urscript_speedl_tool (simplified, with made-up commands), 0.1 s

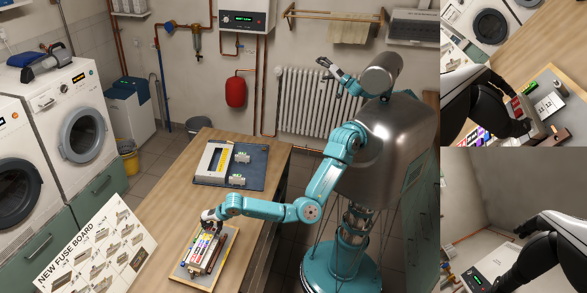R 541 720 1718, -52 22 82, -40 -91 -1, 96, tips 15 -12 123, 21 106 124, 4 106 125. L -68 1077 908, 0 100 0, 94 0 -33, 26, tips 14 -18 124, 16 -76 125, 5 -41 64. Base. Camera 2014, -2 58 81, 100 3 0

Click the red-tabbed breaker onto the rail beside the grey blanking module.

right: speedl(in_tool([0.000, 0.000, 0.000, 0.00, 0.00, 0.00]), a=5)
right: rq_move(0)
right: set_thumb([0.000, 0.000, 0.000])
right: set_index([0.000, 0.000, 0.000])
right: set_middle([0.000, 0.000, 0.000])
left: speedl(in_tool([0.065, -0.003, -0.136, -0.01, -0.01, -0.05]), a=5)
left: rq_move(166)
left: set_thumb([0.006, 0.034, 0.000])
left: set_index([0.001, -0.045, 0.000])
left: set_middle([0.005, -0.010, 0.032])
set_base([0.000, 0.000, 0.00])
